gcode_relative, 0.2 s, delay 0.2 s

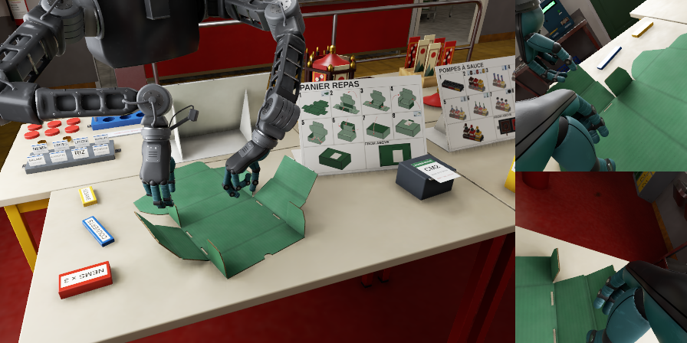R 496 -230 952, -18 18 -97, 69 -68 -25, 30, tips 15 25 124, 24 70 126, 6 69 125, -10 41 66. L 546 -47 912, 2 4 -100, 32 95 5, 30, tips 15 -24 124, 23 -70 125, 6 -69 125, -10 -40 66. Base. Camera 1238 -548 1474, -67 53 -51, 63 77 -3

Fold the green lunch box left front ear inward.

T1 G91 G1 X13.4 Y3.1 Z-0.1 A-0.6 B-1.7 C12.2 S29.8
T2 G91 G1 X0.0 Y0.0 Z0.0 A0.0 B0.0 C0.0 S30.1
